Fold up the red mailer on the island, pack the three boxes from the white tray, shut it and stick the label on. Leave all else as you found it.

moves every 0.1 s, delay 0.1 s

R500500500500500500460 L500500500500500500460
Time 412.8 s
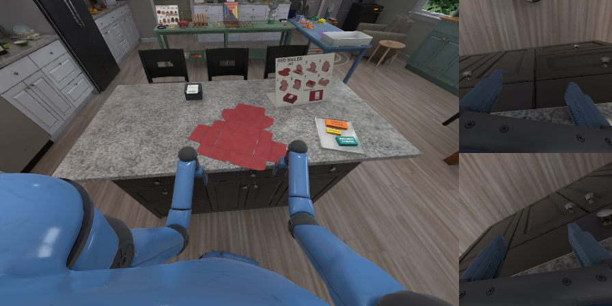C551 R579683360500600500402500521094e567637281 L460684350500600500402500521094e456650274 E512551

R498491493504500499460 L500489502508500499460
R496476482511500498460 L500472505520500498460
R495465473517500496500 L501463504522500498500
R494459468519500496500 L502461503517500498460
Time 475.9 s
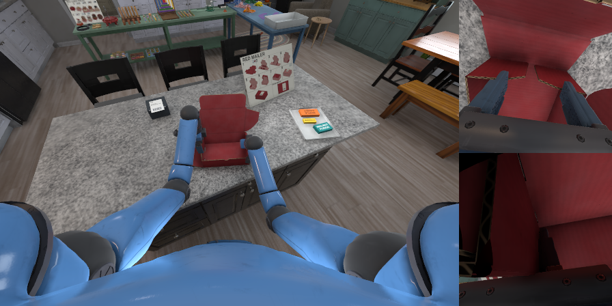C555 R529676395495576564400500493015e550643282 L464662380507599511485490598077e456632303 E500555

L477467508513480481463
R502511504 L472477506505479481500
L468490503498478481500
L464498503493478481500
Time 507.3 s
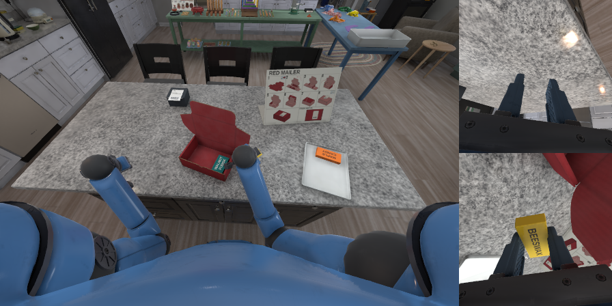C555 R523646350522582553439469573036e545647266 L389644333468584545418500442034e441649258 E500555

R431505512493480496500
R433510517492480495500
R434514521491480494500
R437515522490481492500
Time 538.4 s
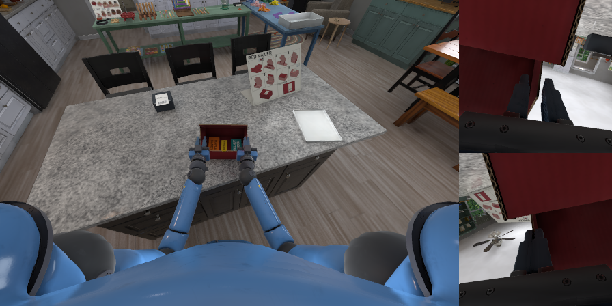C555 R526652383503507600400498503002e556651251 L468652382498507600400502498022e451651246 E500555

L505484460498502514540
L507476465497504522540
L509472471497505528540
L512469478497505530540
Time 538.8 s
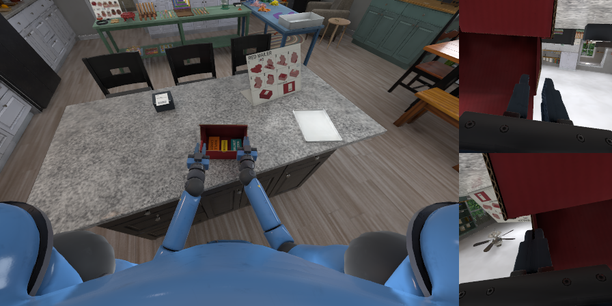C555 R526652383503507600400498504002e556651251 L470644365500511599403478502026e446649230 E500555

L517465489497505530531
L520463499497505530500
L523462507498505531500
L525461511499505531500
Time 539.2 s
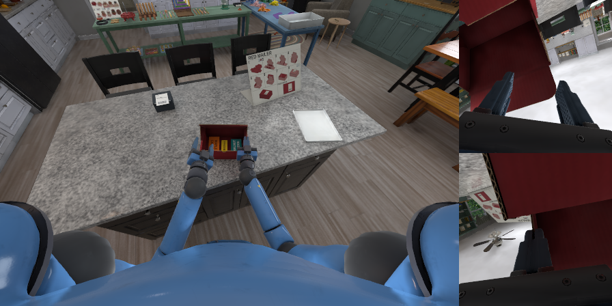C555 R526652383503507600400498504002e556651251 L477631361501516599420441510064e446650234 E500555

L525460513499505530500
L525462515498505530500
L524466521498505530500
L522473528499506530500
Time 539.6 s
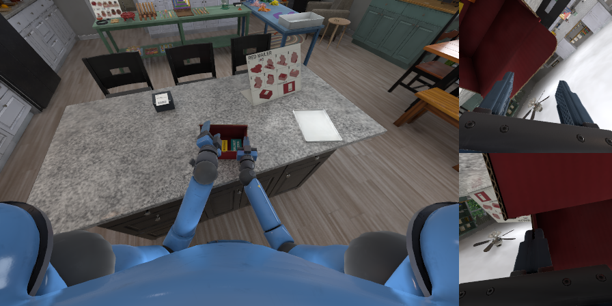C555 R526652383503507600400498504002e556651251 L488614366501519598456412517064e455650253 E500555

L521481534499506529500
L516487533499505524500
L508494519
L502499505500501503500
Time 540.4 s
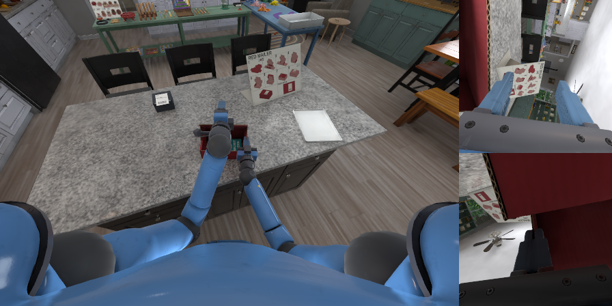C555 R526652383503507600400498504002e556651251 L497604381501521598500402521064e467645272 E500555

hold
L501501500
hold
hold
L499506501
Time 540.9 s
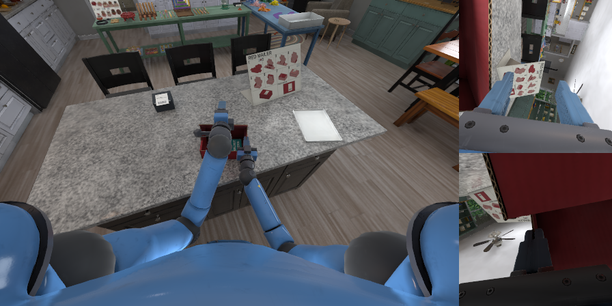C555 R526652383503507600400498504002e556651251 L497605381501521598500402521064e467645272 E500555

L499512501
L499513498
L500512494499500500500
L500515490498500500500
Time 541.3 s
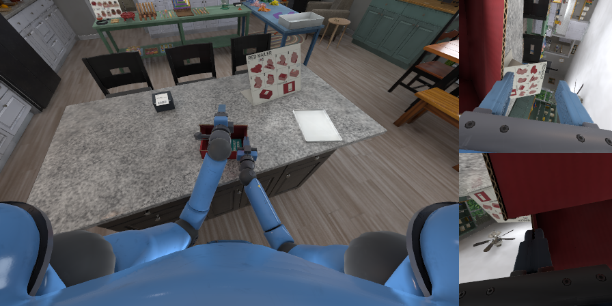C555 R526652383503507600400498504002e556651251 L497609381501521598500402521064e465646270 E500555

L500519490497500500500
L500522492497500500500
L500523495497500500500
L500524499495500500500
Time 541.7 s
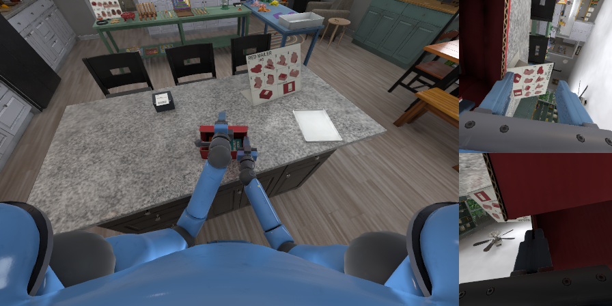C555 R526652383503507600400498503002e556651252 L497618376501525597500403525064e462648263 E500555

L500523503494500500500
R500500500 L500525507492500500500
L500523509491500500500
L500514507494500500500
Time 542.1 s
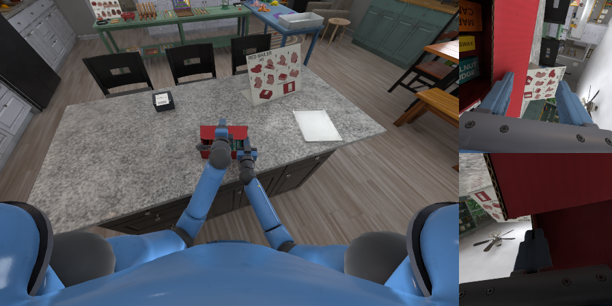C555 R526652383504507600400498504002e556651252 L497626377501534594500406534064e462648263 E500555

L500506504
hold
hold
R500500500500500501520
hold
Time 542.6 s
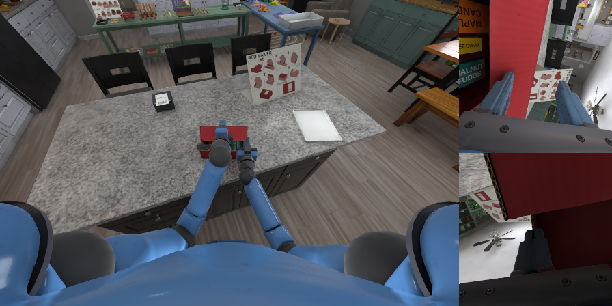C555 R526652383504507600400498504002e556651251 L497628378501538593500407538064e462648265 E500555

hold
hold
hold
hold
R500500498
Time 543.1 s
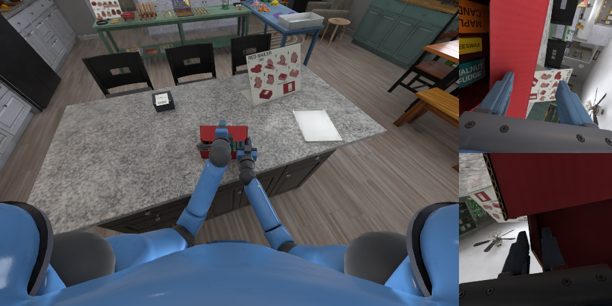C555 R526652383503507600400498504022e556651251 L497628378501538593500407538064e462648265 E500555

R500499486499499500500
R501499474498498500478
R506500478495496502500
R511501488493493503500
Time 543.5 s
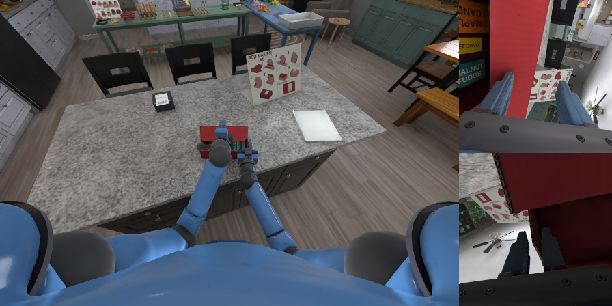C555 R527652377502509600400497502022e559651246 L497628378501538593500407538064e462648265 E500555

R513501494492492503500
R512502499491492503500
R510503503491491504500
R509504504491491504500
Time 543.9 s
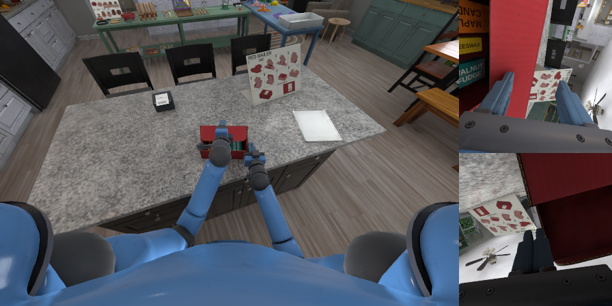C555 R532652374488522597401491490000e560651241 L497628378501538593500407538064e462648265 E500555

R505505513489489504500
R500507526486486505500
R496508534487487505500
R493509534490490504500
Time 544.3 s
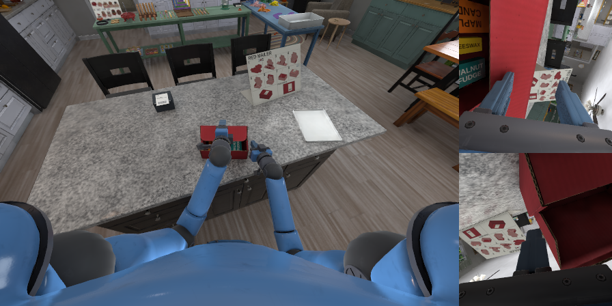C555 R534654380472535590404483477000e558651250 L497628378501537593500407537064e462648265 E500555

R491511529494494502500
R491512523
R494514514
R497515505
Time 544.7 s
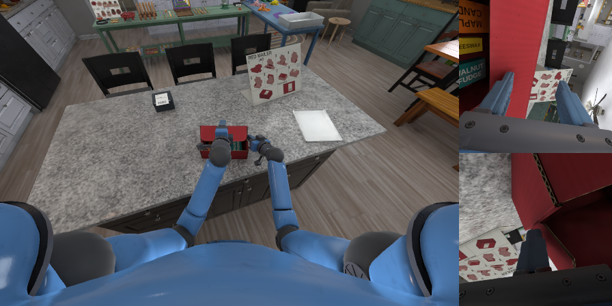C555 R530660393462542583408477470000e557648266 L497628378501538593500407538064e462648265 E500555

R499514499499500500500
R499514498
L501502503
hold
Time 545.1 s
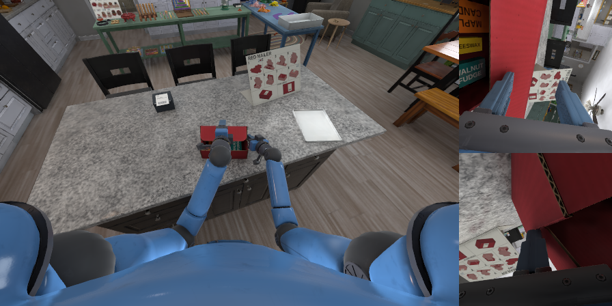C555 R530661395462540584408477470000e557648267 L497628379500537593500407537064e462648266 E500555

L501502503500500500503
L501506507497500500500
L501513512493500500500
L501517514492500500500
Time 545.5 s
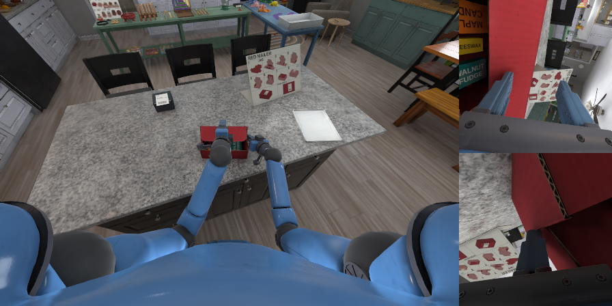C555 R531661395463540584408477470000e557649267 L497629380500540592501408540067e463647268 E500555

L500521514492500499487
L500521512494500499500
L500520509496500500500
L501519505
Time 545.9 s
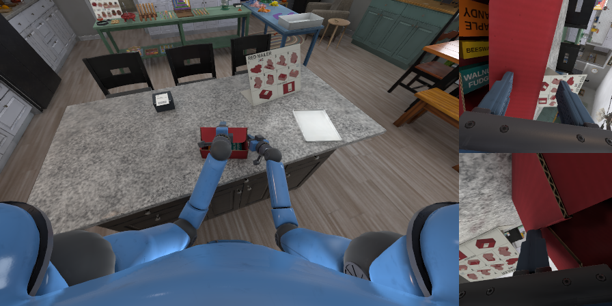C555 R531661394463540584408477470000e557648267 L497637383500549587500413549053e464647270 E500555

L500521503499500500495
L500521502
L499524501
L499524501
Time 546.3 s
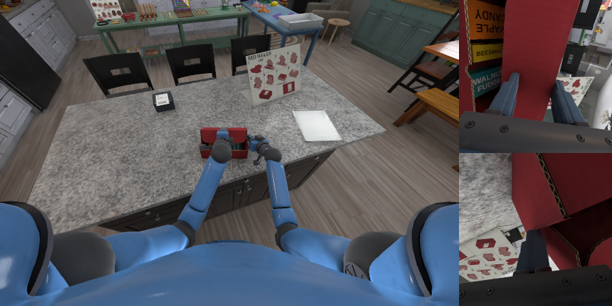C555 R530661395462540584408477470000e557649267 L497645383500550587500413550049e462648268 E500555

L499524501
L500523499
L500521498
L499516499
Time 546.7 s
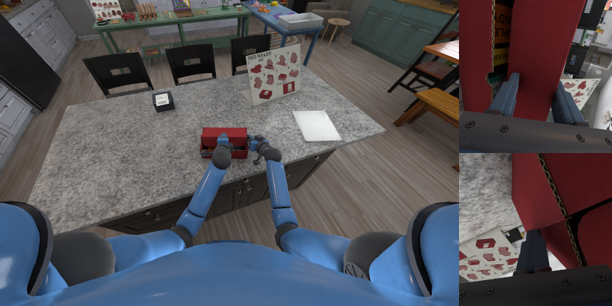C555 R531661394462540584408477470000e557649267 L497654381500550587500413550049e460649263 E500555

L499508502
L499503503499500500500
L499503504
L499502504499500500509
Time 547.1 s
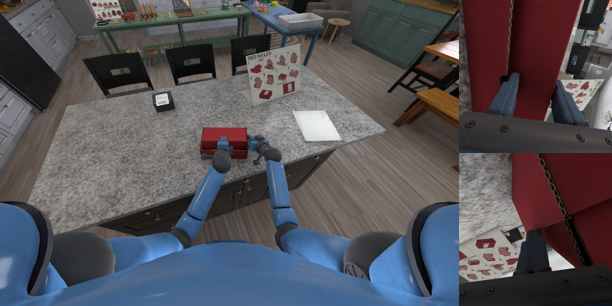C555 R531661394462540584408477470000e557649267 L497656380500550587500413550049e459649262 E500555

L499504501495500500500
L499506496488500500516
L499506494486500500500
L499508494487500500500
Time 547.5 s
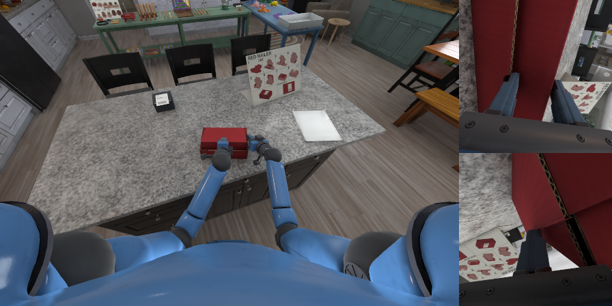C555 R531661394462540584408477470000e557649267 L497657378500557582501418557050e460649264 E500555

L499517492486500500500
L498524490485500501500
L497528489486500502500
L498529491488500501500
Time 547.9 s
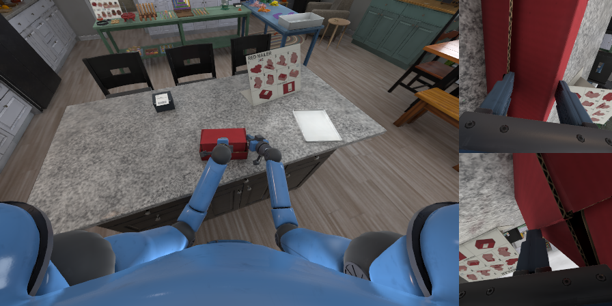C555 R530661394462540583408476469000e557648267 L497660376501571571499429571062e463647269 E500555

L497532493489501502500
L497538492490501502500
L497540492491500502500
R500502504500500500500 L500502504500500500500
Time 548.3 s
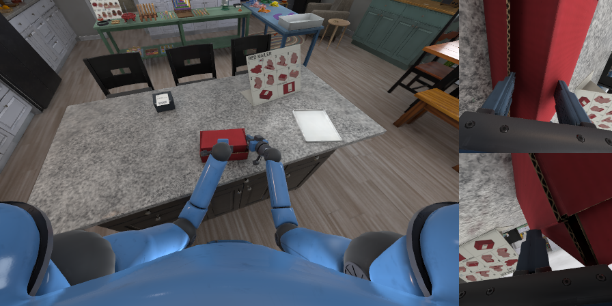C555 R530661395462540583408476469000e557648268 L498661376502574567499433574059e463647271 E500555

hold
L501504505499501500495
hold
hold
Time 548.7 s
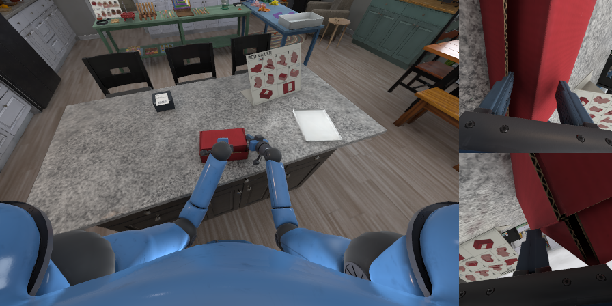C555 R530660394461539583408476468000e557648266 L498660375502574567498433574064e463646270 E500555

hold
L500499499494497501510
R500504501499499499500 L501495495488493501500
R499509499497494498500 L501493494488493501500
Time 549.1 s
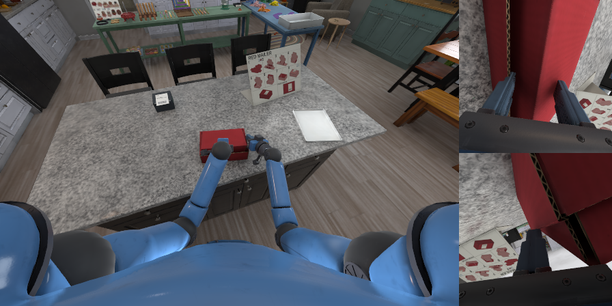C555 R530661394461539583408476469000e558648267 L498660375500577564497436577059e464646272 E500555

R498514497496490497500 L500495491490495501500
R499513498497493497500 L498495486493498501500
L498496484495500500500
L498500487
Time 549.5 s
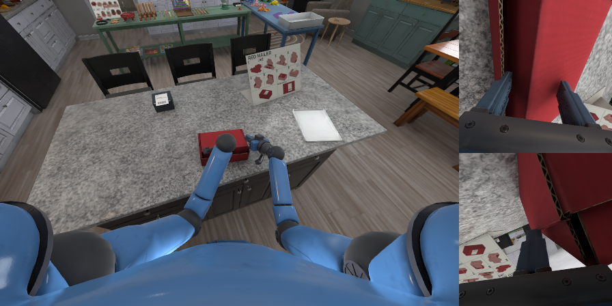C555 R528661393453541578412476459000e558648268 L498659371494584553491447584069e467644277 E500555

L499507493
L500513497500500500500
L501517499502500500500
L501519500504500501500
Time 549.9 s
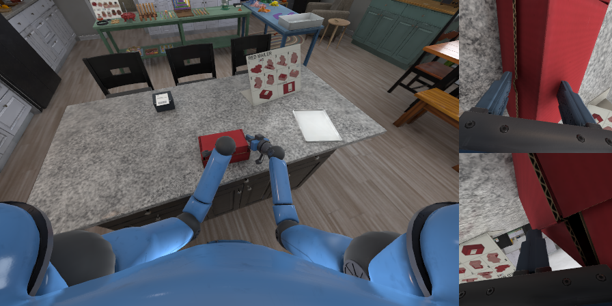C555 R529661394453541578412477459000e558648269 L498660368495585552491448585069e467645274 E500555

L500520500504500501500
L500519501504500500500
L500518502503500500500
L500512502
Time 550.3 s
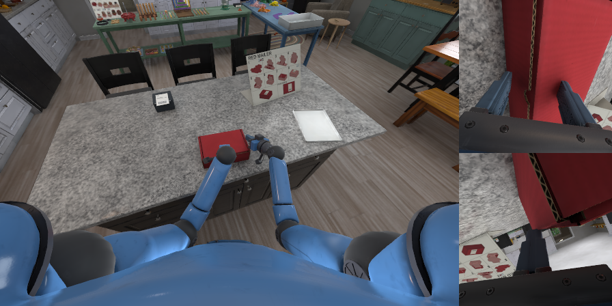C555 R529661394453541578412477460000e558648269 L498668367494581558492442581069e464647268 E500555

L500506501
hold
hold
R502501499497499499500 L500493498499499500470
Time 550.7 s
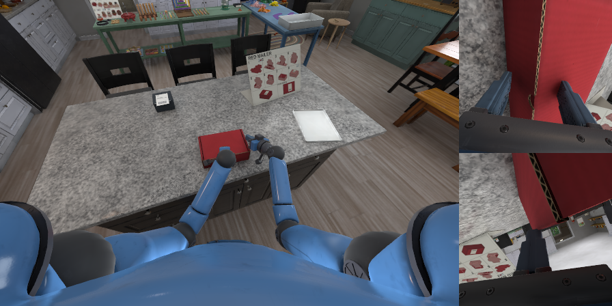C555 R529661394453541579412477460000e558648270 L498670367494580560492440579070e463648267 E500555

R504491496497498498500 L500481494501497501500
R512485489499494498500 L499474486505493501500
R520483480499492498540 L495476478508489501500
R528480472497498494540 L478484488507491502500
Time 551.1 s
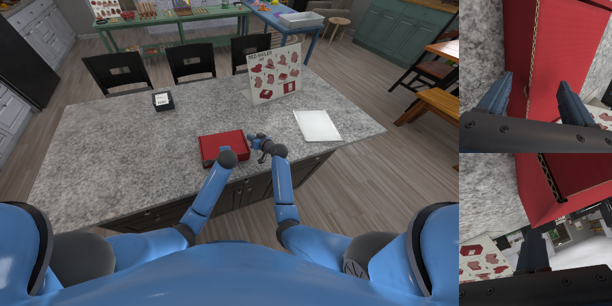C555 R533657389449544574414477455000e560648266 L497662361489577563486436576053e463648261 E500555

R535476468495506489540 L460490505504495502500
R538475468493511486540 L445492516503496501500
R538476470493514485540 L437493520503495501500
R535479474494513486500 L435493521503495502500
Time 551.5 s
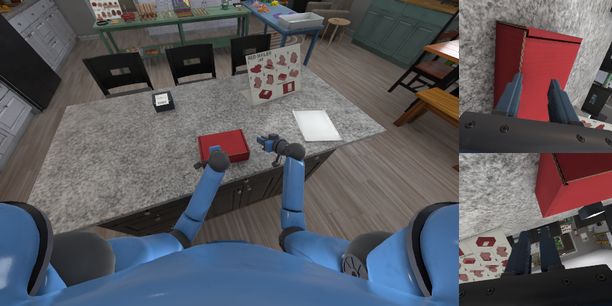C555 R546648379461555574409487462025e560649263 L481657364482573566482431570040e458649261 E500555

R530482478495511489500 L437492520504495502500
R519489486497507493500 L438491519504495502500
L437491518504495502500
L437491518504496502500
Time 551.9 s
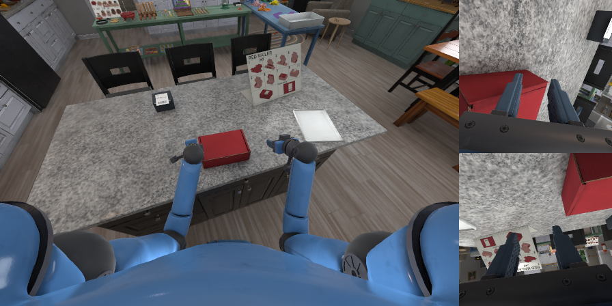C555 R558641368483565574403500477050e561649260 L454654372475569568478427565040e454649261 E500555

R499499501 L436492519503496502500
L436492520503495502500
L436491520504495502500
L436491520504495502500
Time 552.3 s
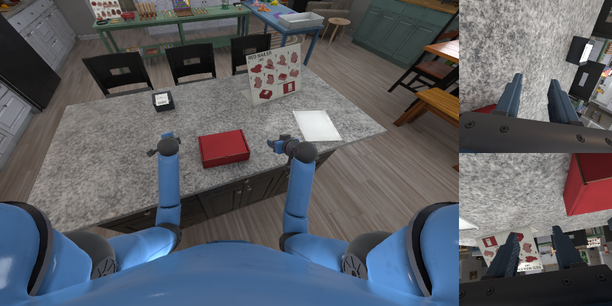C555 R558640369483565574403501477050e561649261 L425650380469565570476424560040e449648267 E500555

L437491519503495502500
L437491519503495502500
L436491519504495501500
L436491519504496501500
